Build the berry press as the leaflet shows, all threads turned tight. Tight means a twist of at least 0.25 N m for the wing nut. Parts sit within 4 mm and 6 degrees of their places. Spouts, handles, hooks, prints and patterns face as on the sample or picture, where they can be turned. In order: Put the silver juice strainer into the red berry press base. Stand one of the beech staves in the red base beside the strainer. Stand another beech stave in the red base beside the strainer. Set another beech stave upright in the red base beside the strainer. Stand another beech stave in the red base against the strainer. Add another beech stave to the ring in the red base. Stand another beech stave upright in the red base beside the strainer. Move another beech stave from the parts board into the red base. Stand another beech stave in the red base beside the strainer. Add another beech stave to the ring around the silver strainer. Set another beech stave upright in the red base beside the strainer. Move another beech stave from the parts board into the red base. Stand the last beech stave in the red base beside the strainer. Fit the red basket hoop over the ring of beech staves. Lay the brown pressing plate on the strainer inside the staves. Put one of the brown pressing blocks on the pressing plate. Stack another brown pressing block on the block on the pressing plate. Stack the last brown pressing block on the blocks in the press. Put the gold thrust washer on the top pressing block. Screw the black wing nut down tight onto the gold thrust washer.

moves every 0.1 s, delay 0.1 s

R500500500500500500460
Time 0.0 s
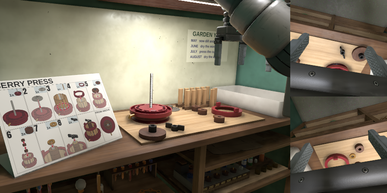C512 R638518489500600500412500452110e694439515 L575510456500600500412500452110e524435420

R496501501500502500460e497497498
R489503503500505500460e492494495
R478505507499509500460e483490491
R466507511498514500466e473493492
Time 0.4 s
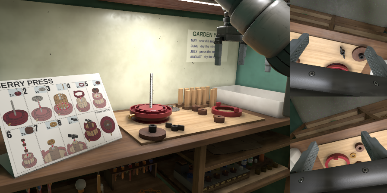C512 R634519489500600500410500457077e692438514 L575510456500600500412500452110e524435420

R458509513498518500500e465501496
R456511514498519500500
R456511514497520500500
R456511513496520500500
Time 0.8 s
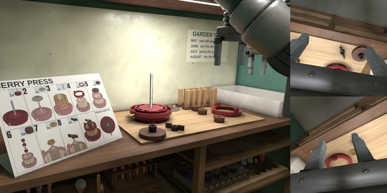C512 R617523495500600496402500482050e679438512 L575511456500600500412500452110e524435420

R457511513496519500500
R457510512495519501500
R457510512494518501500
R457510512494518501500
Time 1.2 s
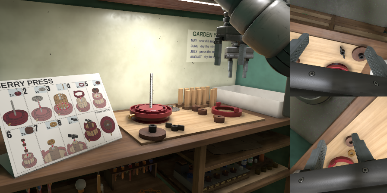C512 R598527500498599489401499510050e663445511 L575510456500600500412500452110e524435420

R458510511493518502500
R460509510492518503500
R467507509493514503500
R477505507496510502500
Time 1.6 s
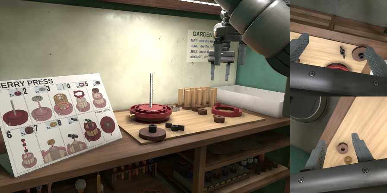C512 R579532505492597478407500537050e648456509 L575510456500600500412500452110e524435420

R487503503498506501500
R495501500499502501500
hold
hold
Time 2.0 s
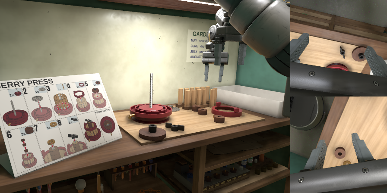C512 R576532506489597477409500542050e646457509 L575510456500600500412500452110e524435420

hold
B505500502
B518500507
B533500514
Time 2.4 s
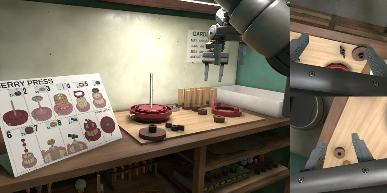C512 R574532507489597477409499541050e644458512 L574510457500600501412500452110e522435422

B545501519
B551501521
B548501519
B539501515
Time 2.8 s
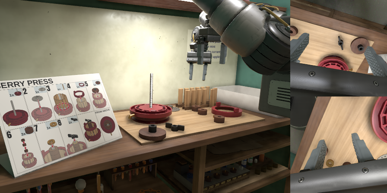C512 R558533521491597476407500536050e630458525 L560511471500600500415500447110e513435429

B524500510
B509500505
B504500511
B507500526
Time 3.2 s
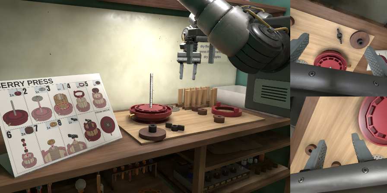C512 R550533526492597476406500533050e620458534 L554511476500600500417500445110e506435435

B512501542
R495503501 L495502501 B516501555
R495502500 B519501564
B520501567
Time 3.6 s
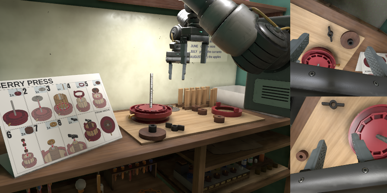C512 R529533516496597475402500518050e597458536 L541511467500600500427500432110e501435419

B521501569
L501499499 B519501564
B516501556
B513501544
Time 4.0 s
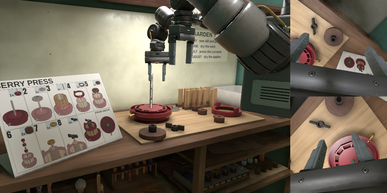C512 R509532502500597474400500500050e575458534 L529510456500600500440500420110e498435404

B509501530
R503499501 B505500514
R503499502 L503499502
hold
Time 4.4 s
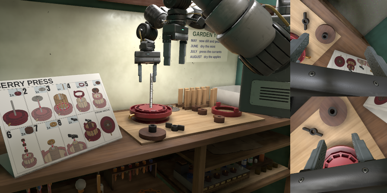C512 R501532495502597475400500492050e561458532 L525510451500600500446500416110e498435394

hold
hold
hold
R500500500500517496500
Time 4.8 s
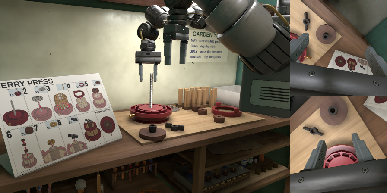C512 R502532496502597475400500493050e562457532 L525510452500600500446500416110e498435395

R501500501501533491500e499502500
R500500501501539489500
R500500499501540489500e500500499
R500500499500540490500
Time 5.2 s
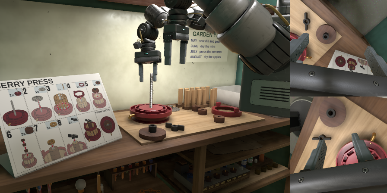C512 R502532496502597475408512538050e561459532 L525510452500600500446500416110e498435395

R501500501501538491500e502499503
R503503507501527495500
R506506514501515500500
R510511523501512504500
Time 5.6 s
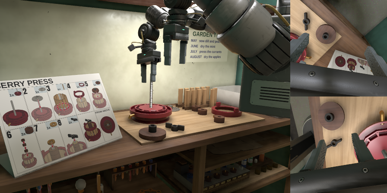C512 R503533497500597475437519575050e562459534 L525510451500600500446500416110e498435395

R514514531502514506500
R516516536502516507500
R516516536502517507500
R515517535503517507500
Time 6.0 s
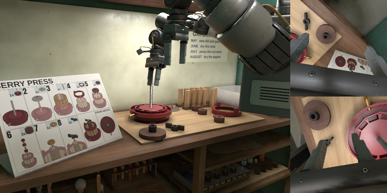C512 R509540513484597480456511589050e574465556 L525510452500600500446500416110e498435395

R515516535503518508500
R515516535503518508500e529510529
R515515535502518507500
R515516535502518507500
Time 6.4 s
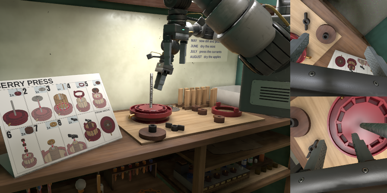C512 R515546526471595489477504597050e583469566 L525510452500600500446500416110e498435395

R515516535503518507500e525519522
R515515535503517507500e524518519
R515515534503517507500
R515515534503518507500
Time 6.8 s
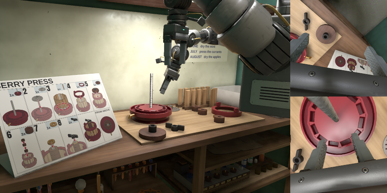C512 R522554543458591503507499600050e597477578 L525510452500600500446500416110e498435395

R515516535503518507500
R515515535503518507500
R516516535503518507500
R516516536503518507500
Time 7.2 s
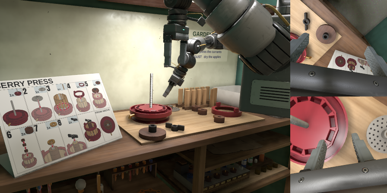C512 R527560557452586517531498595050e604482582 L525510452500600500446500416110e498435395

R516517536504518507500e516513507
R516517536504518507500e515513506
R516518535503518507500e514515506
R515519535503517507500
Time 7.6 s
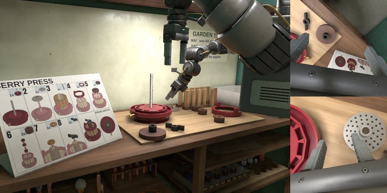C512 R534567573451580535555498583050e612489585 L525510451500600500446500416110e498435395

R513519532504516506500
R510516525503513504500
R505511514502508503500
R502505506502504502500
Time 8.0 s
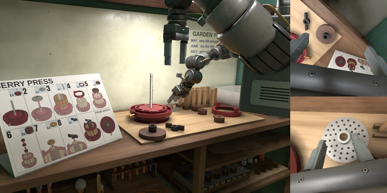C512 R539575585453574549572500569050e616496587 L525510452500600500446500416110e498435395

hold
R500500500500500500500
hold
hold
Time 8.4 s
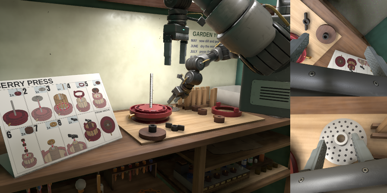C512 R539575586454573550573500568050e616497587 L525510451500600500446500416110e498435395

R498505503
R496512506
R496518508
R495520507
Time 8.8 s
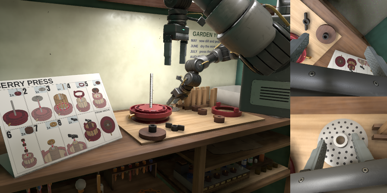C512 R538579587454573550573500568050e616499587 L525510451500600500446500416110e498435395

R496515505
R498509502
hold
hold
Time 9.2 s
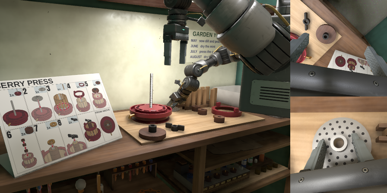C512 R537584589454573550573500568050e616503587 L525510452500600500446500416110e498435395

R500500500
R500500500500500500460
R500500500500500500460
R500500500500500500460
hold
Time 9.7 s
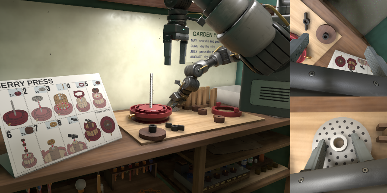C512 R537584589454573550573500568035e616503587 L525510452500600500446500416110e498435395

R500500500500500500465
hold
R500496499
R499489498500499500500
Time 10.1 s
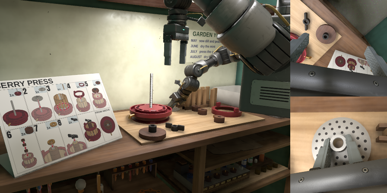C512 R537584589454573550573500568027e616503587 L525510452500600500446500416110e498435395

R496477495500495500500e502483501
R492465489500491500500
R489456484500487500500
R487453482500485500500
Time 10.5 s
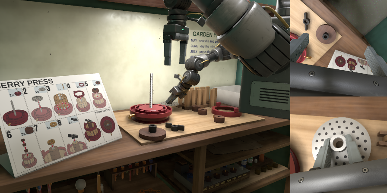C512 R534573586449573545566500575027e617497587 L525510452500600500446500416110e498436395

R486451481500484500500
R486452480500484500500
R487453480500483500500e508474499
R486452479500483500500e506474498
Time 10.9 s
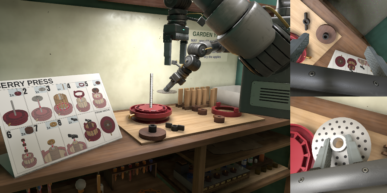C512 R528550576439573530544500590027e622484587 L525510452500600500446500416110e498435395

R485453478500483500500e503476497
R486455478500483500500e501479496
R484455477500483501500e499479495
R484458475500483500500
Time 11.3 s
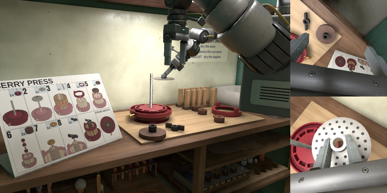C512 R523533568434573516523499597027e622476586 L525510452500600500446500416110e498435395

R486467476500486500500
R489479482500490500500
R493490489500495501500
R497497496500498501500
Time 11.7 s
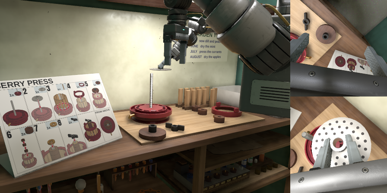C512 R517520559432573503504499600027e619469584 L525510451500600500446500416110e498435395

R499500499
hold
hold
R496499494
